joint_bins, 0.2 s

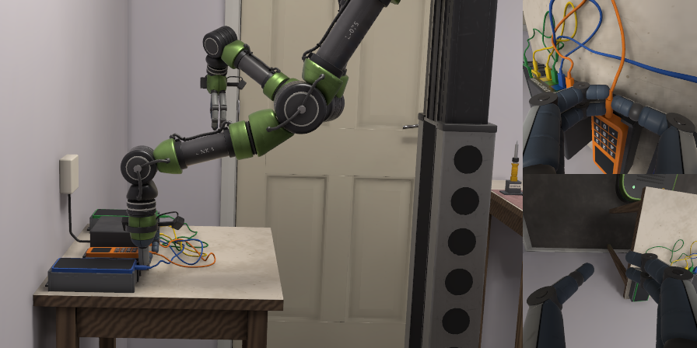R joints 29 9 113 -23 -101 -138, 442 -452 1083, -3 17 -99, -17 97 17, 40, tips 0 -29 145, 12 28 147, -12 28 147. L joints 0 23 52 0 -76 -93, 569 129 855, -6 -64 -76, 3 76 -64, 1, tips 0 10 127, 12 -8 130, -12 -9 130. Torso joints 788. Base. Camera 394 1846 1347, -4 -98 -17, -100 3 3

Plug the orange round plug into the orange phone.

128 128 128 128 128 128 81 128 128 128 128 128 128 128 128 128 128 128 129 128 128 128 0 128 128 128 128 129 128 128 128 128 128 128 128 128
